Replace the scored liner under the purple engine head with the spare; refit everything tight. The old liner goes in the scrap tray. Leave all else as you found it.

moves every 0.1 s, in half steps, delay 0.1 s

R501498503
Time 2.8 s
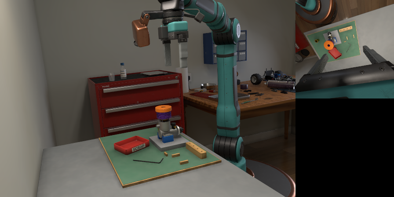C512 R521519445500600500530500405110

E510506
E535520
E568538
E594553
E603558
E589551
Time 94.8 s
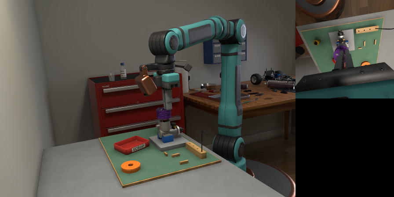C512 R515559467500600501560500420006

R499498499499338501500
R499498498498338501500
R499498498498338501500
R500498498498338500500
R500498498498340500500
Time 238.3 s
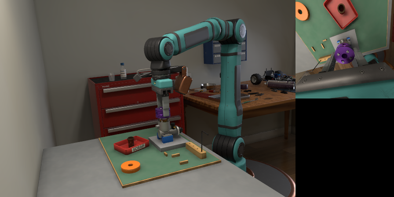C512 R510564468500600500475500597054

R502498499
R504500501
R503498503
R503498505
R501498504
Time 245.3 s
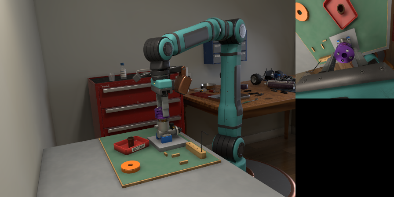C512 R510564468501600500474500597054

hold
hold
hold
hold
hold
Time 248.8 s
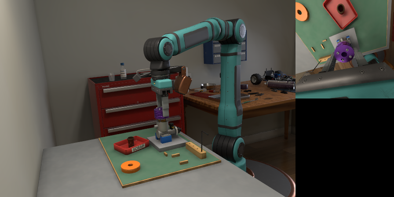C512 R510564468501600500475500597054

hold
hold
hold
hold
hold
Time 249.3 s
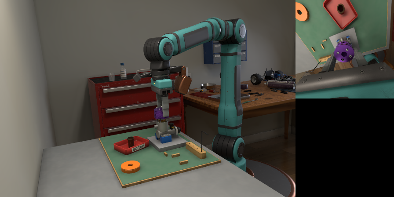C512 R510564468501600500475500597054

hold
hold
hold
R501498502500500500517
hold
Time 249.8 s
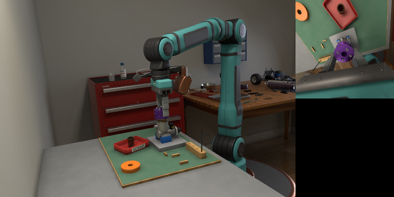C512 R510564469501600500475500597053

hold
hold
R502494501499500502500
R499482502
R498468501
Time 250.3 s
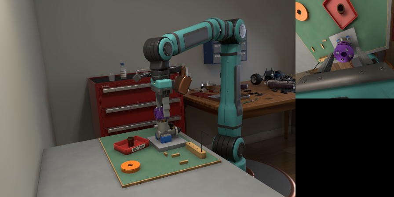C512 R510564469501600500475500597070

R498454501
R498448499
R496448499
R496454499
R498468499
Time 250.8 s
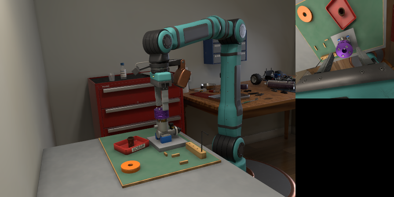C512 R509556468500600500475500597070

hold
hold
hold
hold
hold
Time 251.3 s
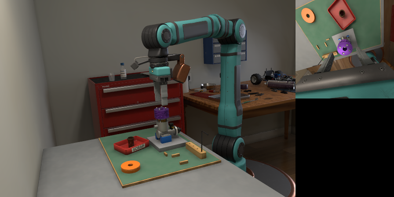C512 R509553468500600500475500597070

hold
hold
hold
R501502511500498500460
R501504519500498500460
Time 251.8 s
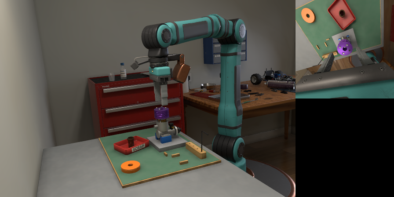C512 R509553468500600500475500597067

R502506525499500502460
R502506525499500502477
R501504519
R501502511500500500500
hold
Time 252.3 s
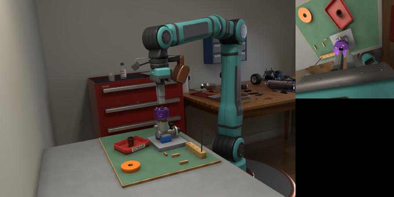C512 R509554472500600500474500597011

R501500502
R501506502
R501514502
R501520502
R501520502
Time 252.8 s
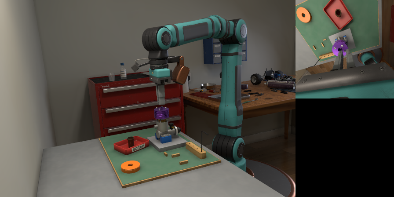C512 R509556472500600500474500597011

R501514502
hold
R502502501
hold
R502498501500500500489
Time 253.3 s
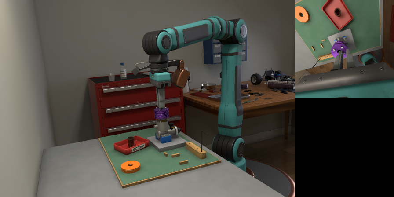C512 R509558472500600500474500597011

hold
hold
hold
hold
hold
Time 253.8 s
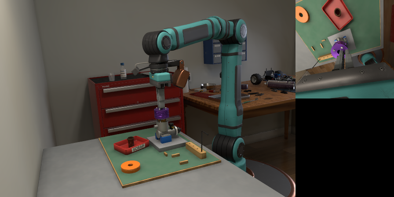C512 R509559472500600500475500597006

R504496501500542500500
R504496501500584500500
R504496501498622500500
R504496500498640500500
R504496500498646500500
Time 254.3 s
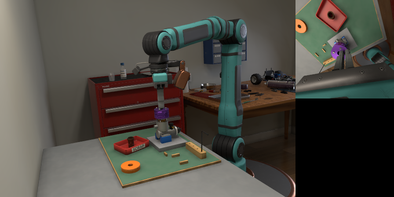C512 R509559472500600501514499599007

R504496501498648500500
R504496500498648501500
R506496501498650501500
R506496500499648501500
R502494501500650500500
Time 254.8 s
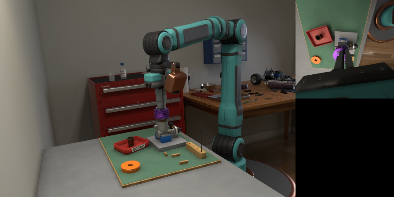C512 R509559472500600500584500554006

R504494501498650499500
R504494503500650500500
R506494502498648500500
R507496503500648500500
R505496502500648500500
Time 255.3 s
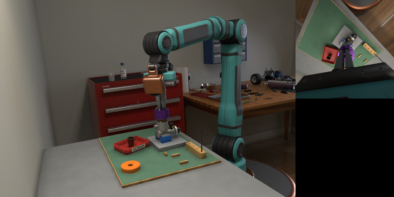C512 R510559472500600500589500454006

R504496502500650500500
R504496501499648499500
R504496501500650500500
R506496501498650499500
R506496499500650500500
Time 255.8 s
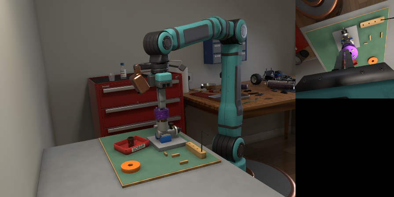C512 R510559472500600500513500401006

R506494498498648500500
R506494497498648500500
R503494497498648501500
R502494499500642500500
R501494499500606500500
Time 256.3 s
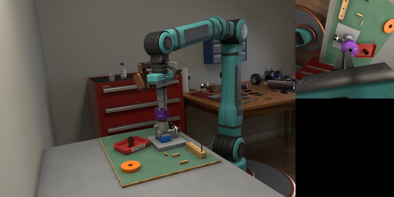C512 R510559472500600500426500433006

R502494501500564500500
R502494501
hold
R502494501500504500500
hold
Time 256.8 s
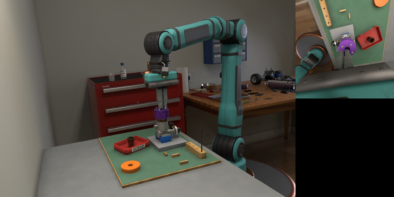C512 R510559472500600500407500464005

hold
hold
hold
hold
R501494503500500500510
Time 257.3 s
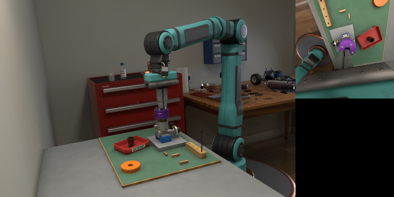C512 R510559472500600500406500465006

R501494503500500500506
hold
hold
hold
R502490501
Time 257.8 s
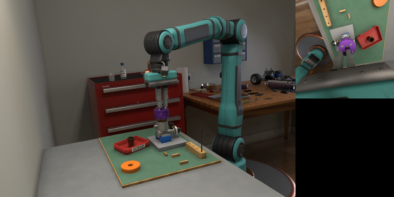C512 R510558472500600500406500465012

R502482501
R502474501
R501472503
R501478503
hold
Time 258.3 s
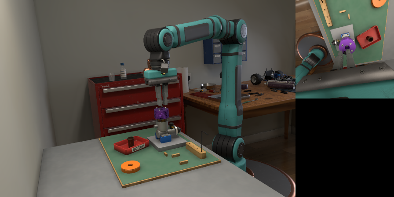C512 R510555472500600500406500465012

hold
hold
hold
R502498501500478500500
R503498499500452500500
R503498497500416500500
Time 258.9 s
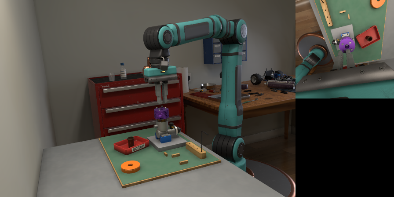C512 R510554472500600500408500461012

R504498497500388500500
R504498498500370500500
R505498497500360500500
R505498496500354500500
R505496497500352500500
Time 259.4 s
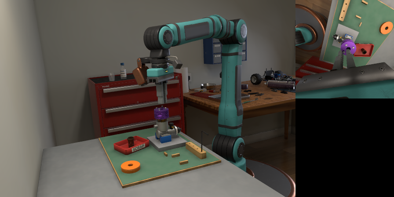C512 R510554471500600500458500409012

R503496497500352500500
R504498497500352500500
R504498496500352500500
R503498495500352500500
R504498495500354500500
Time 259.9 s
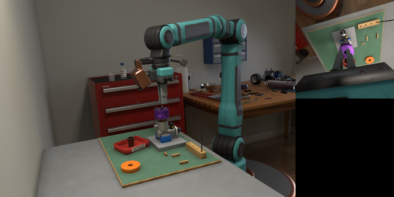C512 R511554470500600500551501414012

R504498495500354500500
R504498496500354500500
R503498498499352498500
R503498497499352498500
R504498497500352500500
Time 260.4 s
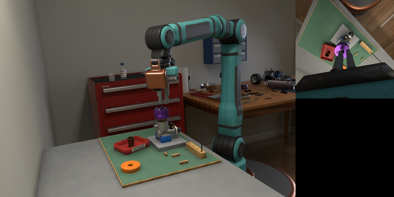C512 R511554469500600500600500491012

R504498496500352500500
R505498497500352500500
R504496495500352500500
R503498495500352500500
R504498496500352500500
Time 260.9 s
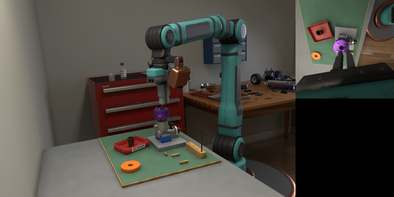C512 R512554468500600500564500577012

R503498498500354500500
R503498497500354500500
R503496497500358500500
R504498496500378500500
R502498498502404500500
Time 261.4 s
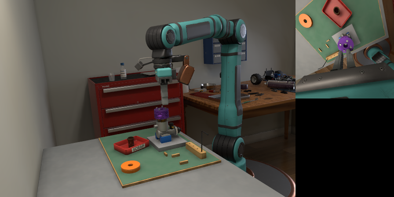C512 R512554467500600500475500597012

R503498499502438501500
hold
R502496501500486500500
hold
hold
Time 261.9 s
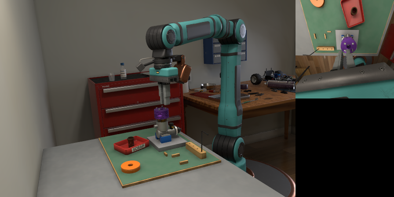C512 R512554467500600500444500583012

hold
R501508503
R501518503
R501526503
R502526501
R502518501
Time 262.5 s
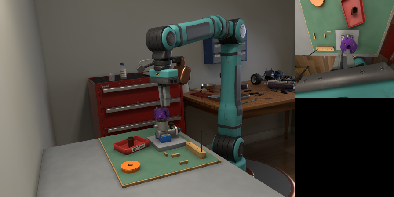C512 R512557467500600500444500583012

hold
hold
hold
R502498501500500500489
hold
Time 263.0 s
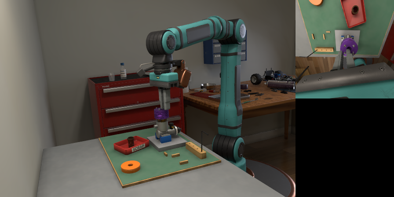C512 R512559467500600500444500583012

hold
hold
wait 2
R502498501499546502500
R502498501499592502500
R502498501499634502500
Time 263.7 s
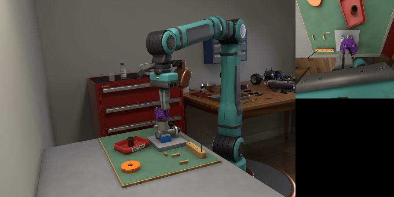C512 R512559467500600500458500591006

R502498501498650499500
R502498501498656499500
R502498500498658500500
R502498502498660500500
R503498501498662501500
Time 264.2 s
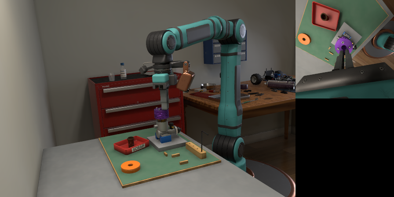C512 R512559467500600501553500585006

R503498501498662501500
R501498499499660501500
R501498498497660501500
R501498498497660501500
R500498498498660502500
